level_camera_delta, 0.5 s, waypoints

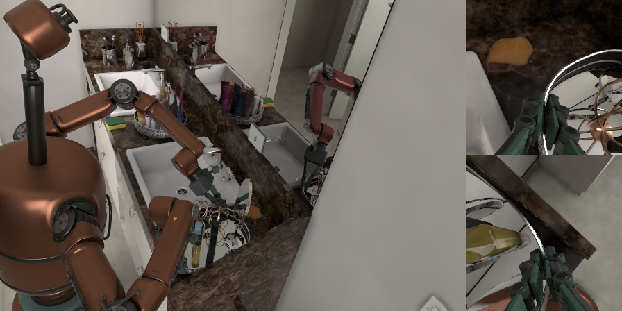R -35 1048 712, 26 96 -8, -16 -3 -99, 5. L 103 1048 1006, 68 71 -17, -25 1 -97, 6. Camera 1982, 8 61 79, 99 -13 0

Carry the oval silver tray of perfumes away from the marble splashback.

R498510498504502499495 L499509501499500500494
